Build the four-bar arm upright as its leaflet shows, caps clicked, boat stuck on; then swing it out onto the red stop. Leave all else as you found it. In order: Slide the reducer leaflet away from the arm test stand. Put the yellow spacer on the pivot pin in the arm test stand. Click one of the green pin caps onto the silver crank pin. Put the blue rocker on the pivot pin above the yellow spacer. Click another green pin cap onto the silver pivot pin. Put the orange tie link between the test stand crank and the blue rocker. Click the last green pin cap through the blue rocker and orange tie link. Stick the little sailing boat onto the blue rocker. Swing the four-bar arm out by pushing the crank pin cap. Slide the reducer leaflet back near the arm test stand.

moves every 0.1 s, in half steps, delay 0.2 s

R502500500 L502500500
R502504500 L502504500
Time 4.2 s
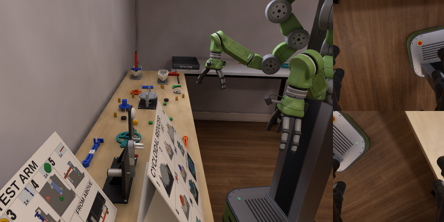C523 R567601596493599490414499551126t518426647i518574647m482574647r482426647e640566582 L601600440489599497511504599126t518574647i518426647m482426647r482574647e657571490

R500516500e500518500 L500516500e500518500
R500532500e500534500 L500534500e500534500
R502548500e502546500 L502548500e502546502
R502554500e502550500 L502552500e502550502
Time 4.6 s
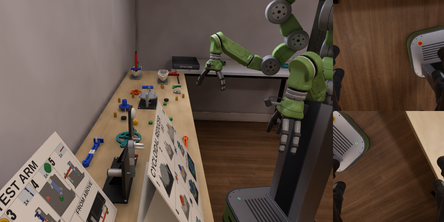C523 R566604596493599490414499551126t518426647i518574647m482574647r482426647e640568582 L600602440489599497511504599126t518574647i518426647m482426647r482574647e657572490

R502550500e500550500 L502550502e500550500
R502546500e500546500 L500546502e500548500
R500542502e500544500 L502542500e500544500
R500534502e498538500 L502534500e500538498
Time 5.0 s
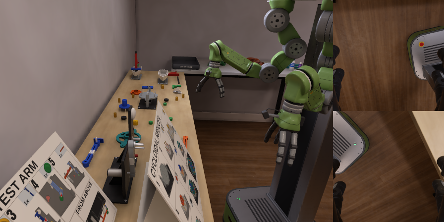C523 R567615596493599490414499551126t518426647i518574647m482574647r482426647e640578582 L601613440489599497511504599126t518574647i518426647m482426647r482574647e657582490

R502518500e498526502 L502518500e498524498
R502504500e500508500 Le500508500
hold
Re500500500 Le500500500
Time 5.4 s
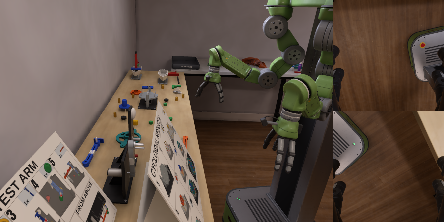C523 R567621596493599490414499551126t518426647i518574647m482574647r482426647e640586582 L601619440489599497511504599126t518574647i518426647m482426647r482574647e657590490

hold
L500500502
R496492496502484504500 L494494505496516500500
R491480493507462509500 L487482507490540501500
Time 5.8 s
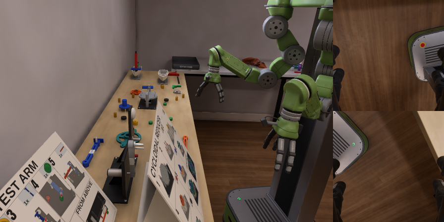C523 R567621596493599490414499551126t518426647i518574647m482574647r482426647e640586582 L601619440489599497511504599126t518574647i518426647m482426647r482574647e657590490

R485470489511440513500e496502502 L479472510486564503500
R483462488514426517500e492502503 L475466510482580504500e500494500
R479458486516416519500e492498503 L471462513480588502500e500500498
R479456486516414519500 L469460513478592502500
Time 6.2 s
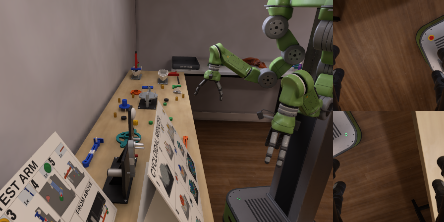C523 R564616595488599493403490521126t518426647i518574647m482574647r482426647e640585583 L597615441486599494543512589126t518574647i518426647m482426647r482574647e657589490

R476456484518412518500e488494503 L469460513476592500500e498494496
R478456484522412518500e486498503 L469460515474592500500e498498496
R478456484524414518500 L469458515474590498500
R479456486526414516500e486494501 L469458513474590498500
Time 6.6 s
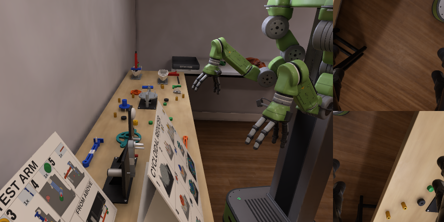C523 R559607592479598495412478457126t518426647i518574647m482574647r482426647e638584583 L590606444479597488589524540126t518574647i518426647m482426647r482574647e657587488

R477456486528414516500e482496502 L469460513472590499500e487494491
R477456486528414518500 L469460515470590499500e485498489
R478456484530416517500e488492499 L469460515468588497500e485496491
R478454484532416517500 L469458513465588495500
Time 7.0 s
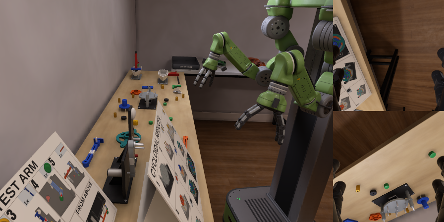C523 R553598589469595497458484411126t518426647i518574647m482574647r482426647e635583584 L583598447471595485593524472126t518574647i518426647m482426647r482574647e655585487

R478456484534416517500e492496501 L469460513463588495500e485490493
R479456486536418517500e494498501 L469458513462588498500e485492493
R479456486538420517500 L469458515461586496500
R477454486540420516500 L471458515459584496500e483490494
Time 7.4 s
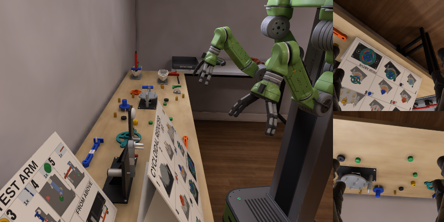C523 R548588585459591497519506402126t518426647i518574647m482574647r482426647e633581584 L576589450464591482556506417126t518574647i518426647m482426647r482574647e652583485

R479456486542420516500e482492500 L471460515457584496500e479496494
R478456484544420518500 L469460513455584496500
R478456484546422518500 L469460513453584494500
R479456486546424518500 L469458513453582494500
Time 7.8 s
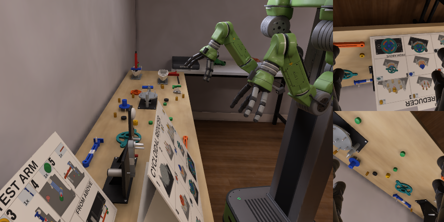C523 R543579582450587497567536435126t518426647i518574647m482574647r482426647e629578583 L569580453455587480496476403126t518574647i518426647m482426647r482574647e648581484

R479454486548426518500 L471458513451580494500
R479454486550426519500 L471458515449580497500
R479454486552426519500e482496498 L471460515447578497500e484492497
R479456486552428521500e476500498 L471458513445576497500e482494496
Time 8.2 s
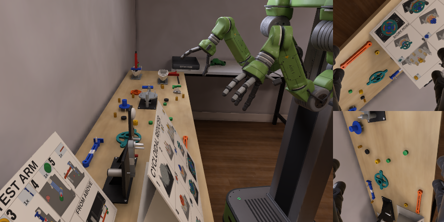C523 R537569579442581496581558496126t518426647i518574647m482574647r482426647e627575583 L562572456447582480444448436126t518574647i518426647m482426647r482574647e645577483

R479456486554430521500e476500496 L469458513444576497500e482490498
R479456486556432521500e474500496 L469458513443576495500e478492496
R479456486558434521500e474498496 L469460515441574495500e475494494
R479454486558434523500e476494496 L471458513440572498500e476496496
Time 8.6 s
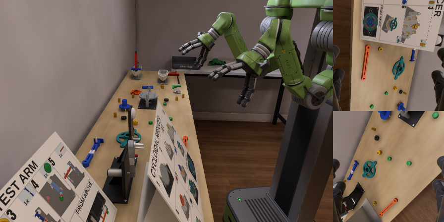C523 R532560576433574494558557558126t518426647i518574647m482574647r482426647e622573582 L554563459438576481422437500126t518574647i518426647m482426647r482574647e642574483

R479454486560436523500e478492496 L471458513438570500500e476496496
R481456486560440523500e482490498 L471460513438570500500e473496494
R483460488554446521500e482494498 L471460515436568500500e476492496
R485468491544456518500e478500498 L471460513436564500500e471496495
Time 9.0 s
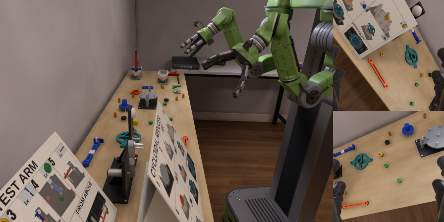C523 R526550573426567491513527595126t518426647i518574647m482574647r482426647e617572582 L547554461430570483438454564126t518574647i518426647m482426647r482574647e636573482

R491480495527472512500e484500499 L475464510442556501500e475494494
R498490498511488505500e494498501 L479468510452548500500e484490496
Re500500500 L489478507468532501500e492490497
L498492502e498498498
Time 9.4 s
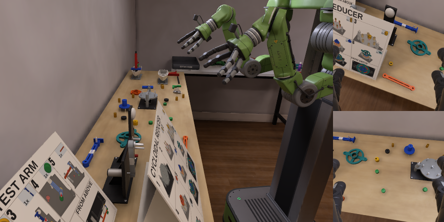C523 R523545571422562488485500599126t518426647i518574647m482574647r482426647e613571581 L541547464424563486475491596126t518574647i518426647m482426647r482574647e631571481

L502498500e500502498
Le500500500
hold
hold
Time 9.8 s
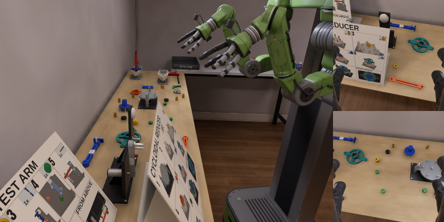C523 R523545571422561488485500599126t518426647i518574647m482574647r482426647e613571581 L539545465422562488485500599126t518574647i518426647m482426647r482574647e630570481

hold
L504498500
R504498502
hold
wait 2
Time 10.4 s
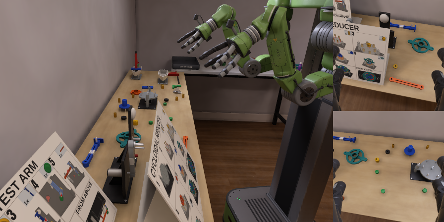C523 R523545571422561488485500599126t518426647i518574647m482574647r482426647e613571581 L539545465422562488485500599126t518574647i518426647m482426647r482574647e630570481

B502499498
B510496487
L502500502 B523492470
B534487455
B538485450
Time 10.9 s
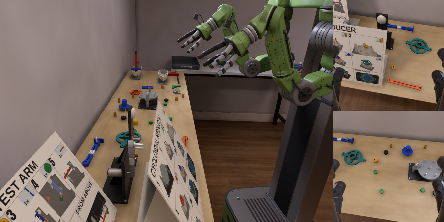C523 R523544574421561490487500599126t518426647i518574647m482574647r482426647e612571583 L536544468422561490487500599126t518574647i518426647m482426647r482574647e627570482

B534487456
B524491470
L516492497
hold
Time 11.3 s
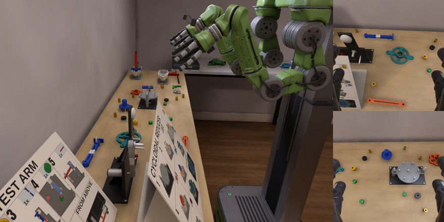C523 R510546598422562500500501600126t518426647i518574647m482574647r482426647e604571593 L509546490422562500500500600126t518574647i518426647m482426647r482574647e605570491

hold
hold
hold
hold
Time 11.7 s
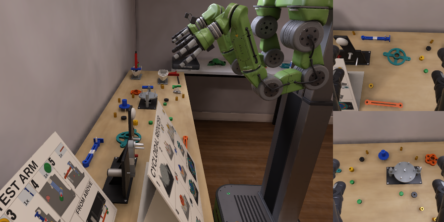C523 R514543598421561501501500600126t518426647i518574647m482574647r482426647e603571595 L513544491421561501501500600126t518574647i518426647m482426647r482574647e603570493

hold
hold
hold
hold
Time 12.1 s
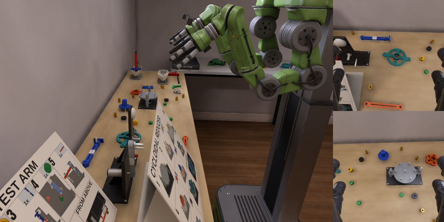C523 R511545599421562501501500600126t518426647i518574647m482574647r482426647e602571595 L509545492422562501501500600126t518574647i518426647m482426647r482574647e602570492

L503518494494488499500t500499500i500501500m500501500r500499500
L497540490488474497500t500493500i500507500m500507500r500493500
L497558488482462498500t500488500i500512500m500512500r500488500
L499564484478454498500t500489500i500511500m500511500r500489500
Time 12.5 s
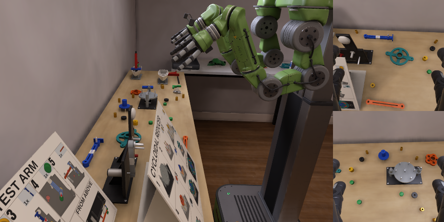C523 R512544599421561501501500600126t518426647i518574647m482574647r482426647e602571595 L511547490422562495495503600126t518573647i518427647m482427647r482573647e603571493

L502570482476452496500t500491500i500511500m500511500r500489500
L504572480474450496500t500494500i500511500m500511500r500489500
L502574480474450496500t500495500i500511500m500511500r500489500
L498572480474450498500t500495500i500511500m500511500r500489500
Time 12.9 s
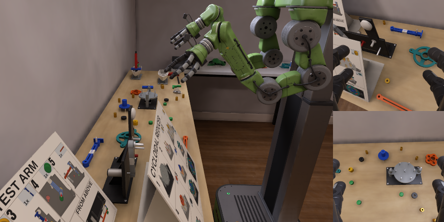C523 R512545599421561501501500600126t518426647i518574647m482574647r482426647e602571595 L510561486431560461464519592102t518559647i518441647m482441647r482559647e607576497

L496574480474450498500t500493500i500511500m500511500r500489500
L498576480474450496500t500492500i500511500m500511500r500489500
L498574480476450496500t500492500i500512500m500512500r500488500
L498574478476450496500t500492500i500512500m500512500r500488500
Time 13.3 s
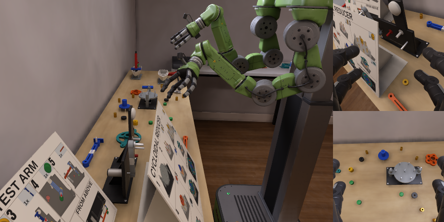C523 R512545599421561501501500600126t518426647i518574647m482574647r482426647e602571594 L510577481452550428435535567081t518552647i518455647m482455647r482545647e605580501

L498574478476450496500t500491500i500512500m500512500r500488500
L498574476476450498500t500491500i500511500m500511500r500489500
L498572474476452498500t500490500i500506500m500506500r500494500
L497566472478456496500t500488500i500504500m500504500r500496500
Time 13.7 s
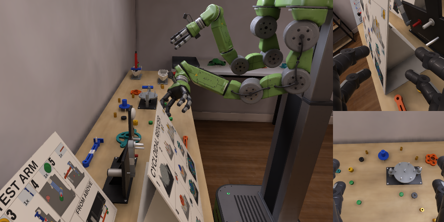C523 R512545599421561501501500600126t518426647i518574647m482574647r482426647e602571594 L510593476485536408417546532057t518541647i518468647m482468647r482532647e593579506

L500544460486472497500t500498499i500503499m500503499r500497499
L503520449496486500500t500491498i500516496m500516496r500484496
L507510449t500497500i500501500m500501500r500499500
L508506457502500500500t500496501i500497501m500497501r500503501
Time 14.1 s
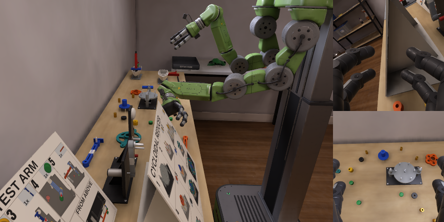C523 R511545599421562501501500600126t518426647i518574647m482574647r482426647e602571594 L510604468511522403413550502042t518532647i518474646m482474646r482526646e576575508

L508508461t500498501
L505508463
L503506468
L506504473
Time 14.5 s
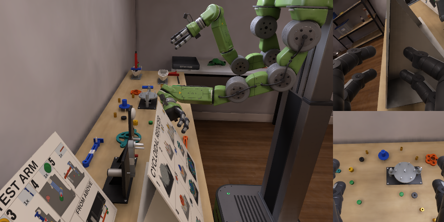C523 R512544599421561501501500600126t518426647i518574647m482574647r482426647e603571595 L511606459512523403413550501036t518527647i518475647m482475647r482525647e577578504

L505502486
L503500494
hold
hold
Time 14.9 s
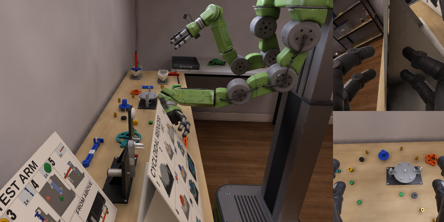C523 R512545599421561501501500600126t518426647i518574647m482574647r482426647e602571595 L511607455512523403413550501036t518526647i518474647m482474647r482526647e579579502

hold
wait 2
L500496500
hold
L502498500
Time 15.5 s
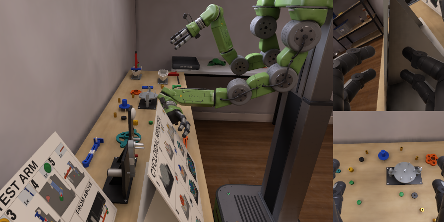C523 R512545599421561501501500600126t518426647i518574647m482574647r482426647e602571595 L511607454512523403413550501036t518526647i518474647m482474647r482526647e579579502

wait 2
Lt500494500i500505500m500506500r500494500
hold
Lt500494500i500506500
Lt500494500i500506500m500506500r500494500
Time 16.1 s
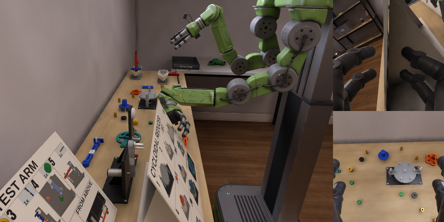C523 R512545599421561501501500600126t518426647i518574647m482574647r482426647e602571595 L511607454512523403413550501031t518523647i518476647m482476647r482524647e579579502

Lt500494500i500506500m500506500r500494500
Lt500494500i500506500m500506500r500494500
Lt500494500i500506500m500506500r500494500
Lt500494500i500506500m500506500r500494500
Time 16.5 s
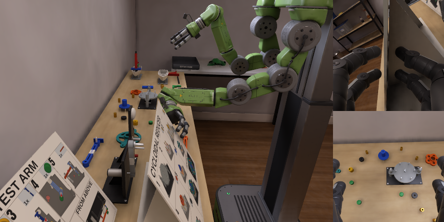C523 R512545599421561501501500600126t518426647i518574647m482574647r482426647e602571595 L511607454512523403413550501016t518515647i518483647m482483647r482517647e579579502

Lt500494500i500506500m500506500r500494500
Lt500494500i500506500m500506500r500494500
Lt500495500i500501500m500500499r500494500
Lt500497499i500506498m500506498r500495498
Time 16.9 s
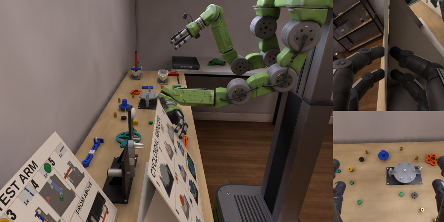C523 R512545599421561501501500600126t518426647i518574647m482574647r482426647e602571595 L511607454512523403413550501003t518508647i518489647m482489647r482510647e579579502

Lt500485491i500524487m500524487r500479487
Lt500474482i500539472m500540473r500465473
Lt500469477i500545463m500545464r500459466
Li500544465
Lr500461468
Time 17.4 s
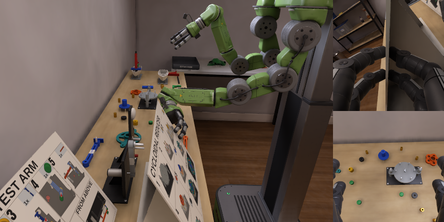C523 R512545599421561501501500600126t518426647i518574647m482574647r482426647e602571595 L511607454512523403414550501000t518504646i518492646m482492646r482504645e579579502

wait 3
L503498486
L501498468
L502498454
L501498448
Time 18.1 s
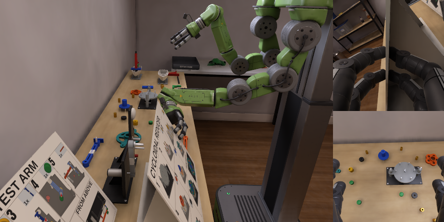C523 R512545599421561501501500600126t518426647i518574647m482574647r482426647e602571595 L511607452512523403414550501000t518504645i518492646m482492646r482504645e579579501

L503498445
L503498445
L503500447
L501498448
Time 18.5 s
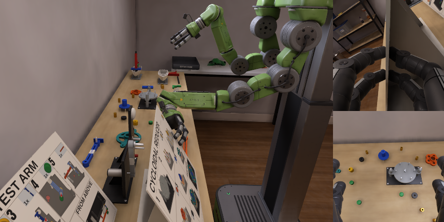C523 R512545599421561501501500600126t518426647i518574647m482574647r482426647e602571595 L511607441512523403414550501000t518504645i518492646m482492646r482504645e579581497

L501498448
L503498447
L503498447
L503498447
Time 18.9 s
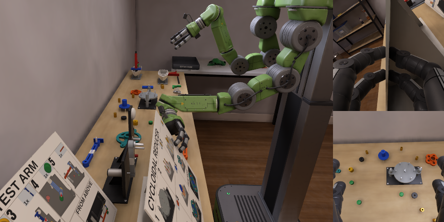C523 R512545599421561501501500600126t518426647i518574647m482574647r482426647e602571595 L511607430512523403414550501000t518504645i518492646m482492646r482504645e579581493

L501498448
L501498448
L501498448r500461469
L503498447
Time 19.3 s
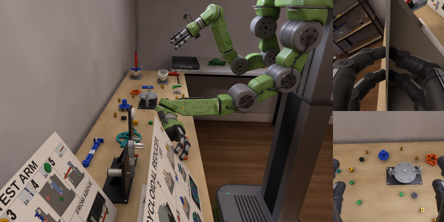C523 R512545599421561501501500600126t518426647i518574647m482574647r482426647e602571595 L510607419512523403414550501000t518504645i518492646m482492646r482504645e579581489

L503498447
L503498447
L501498448
L501498448
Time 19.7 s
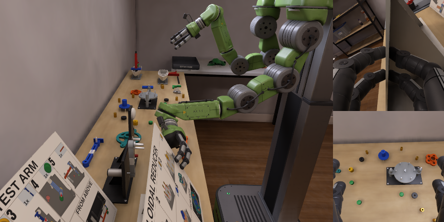C523 R512545599421561501501500600126t518426647i518574647m482574647r482426647e602571595 L510607407512523403414550501000t518504645i518492646m482492646r482504645e578581484

L501498448
L503498447
L503498447
L503498449
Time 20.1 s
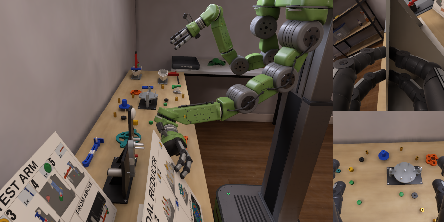C523 R512545599421561501501500600126t518426647i518574647m482574647r482426647e602571595 L510607396512523403414550501000t518504645i518492646m482492646r482504645e576579479

L502498456
L501498464
L502498480
L501498494i500544465r500462470
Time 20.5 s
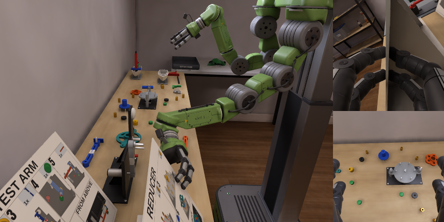C523 R512544599421561501501500600126t518426647i518574647m482574647r482426647e602571595 L510607386512523403414551501000t518504645i518492646m482492646r482504645e574577474

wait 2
Lt500483491i500525486m500525486r500478488
Lt500499500i500501500m500501500r500499500
Lt500501500i500499500m500499500r500501500
Lt500501500i500499500m500499500r500501500
Lt500502499i500499499m500499499r500501499
Lt500502499i500499499m500499499r500502499
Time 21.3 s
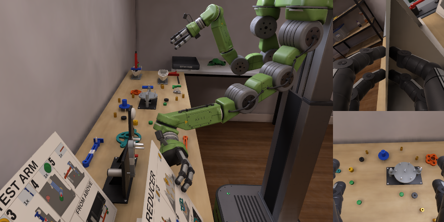C523 R512545599421561501501500600126t518426647i518574647m482574647r482426647e602571595 L510607384512523403414550501001t518506646i518489647m482490647r482507646e573576472

Lt500510500i500492500m500492500r500510500
Lt500515501i500485500m500485500r500516501
Lt500518501i500483501m500483501r500519502
Li500489500m500489500
Lm500495500
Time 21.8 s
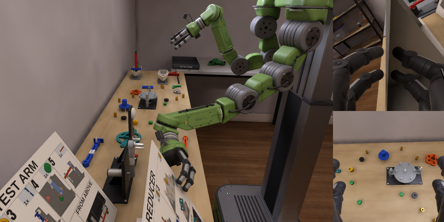C523 R512545599421561501501500600126t518426647i518574647m482574647r482426647e602571595 L510607384512523403413550501016t518515646i518483646m482483646r482514645e573576472

Lr500503500
Lt500501500
hold
hold
hold
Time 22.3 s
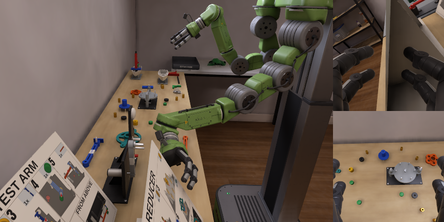C523 R512545599421561501501500600126t518426647i518574647m482574647r482426647e602571595 L510607384512523403413550501040t518528647i518472646m482472646r482528647e573576472

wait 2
L501494516
L498488542
L494488569504506502500
L496494591511516505500
L497502603519524506500
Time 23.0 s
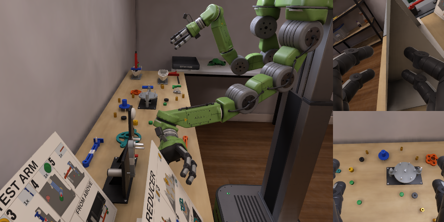C523 R512544599421561501501500600126t518426647i518574647m482574647r482426647e602571595 L509606389511523403413550502040t518528647i518472646m482472646r482528647e574577475

L500508606523530508500
L498510607527534510500
L498512605527536510500
L498512605527536510500
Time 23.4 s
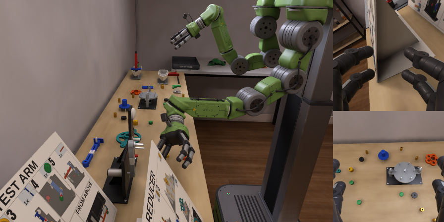C523 R512545599421562501501500600126t518426647i518574647m482574647r482426647e602571595 L508607411491537408414544526040t518528647i518472646m482472646r482528647e587584484

L498514605529536509500
L496514605529536509500
L496514605527536508500
L496514605527536510500
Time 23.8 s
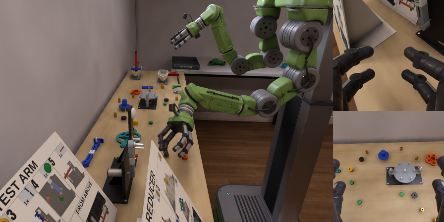C523 R512545599421562501501500600126t518426647i518574647m482574647r482426647e602571595 L507610434465553423422530555040t518528647i518472646m482472646r482528647e603587491

L498516605529538509500
L495516601529536509500
L495518595527534510500
L495526573521526506500
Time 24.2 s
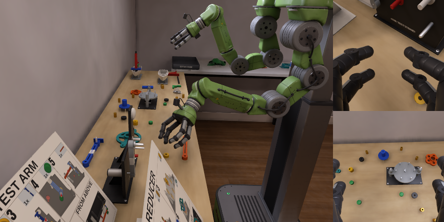C523 R512545599421561501501500600126t518426647i518574647m482574647r482426647e602571595 L505614457444563446439512578040t518528647i518472646m482472646r482528647e615589493

L495540537512516503500
L495538511
L498522500
hold
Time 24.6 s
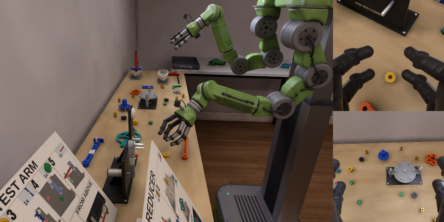C523 R512545599421561501501500600126t518426647i518574647m482574647r482426647e602571595 L504621470435567463451501587040t518528647i518472646m482472646r482528647e620590493

hold
hold
L500520500t500499500i500501500m500501500r500499500
L498540500t500491498i500512497m500512497r500487497
